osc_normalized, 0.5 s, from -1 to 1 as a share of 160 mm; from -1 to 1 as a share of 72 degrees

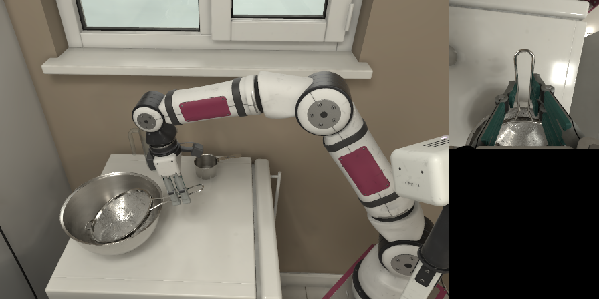R 791 282 161, -10 -13 -99, -78 63 0, 25. Camera 235 644 791, 59 -54 -60, -68 -73 0

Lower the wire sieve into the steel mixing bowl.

[0.001, 0.004, -0.028, -0.002, 0.002, 0.005, 0.20]
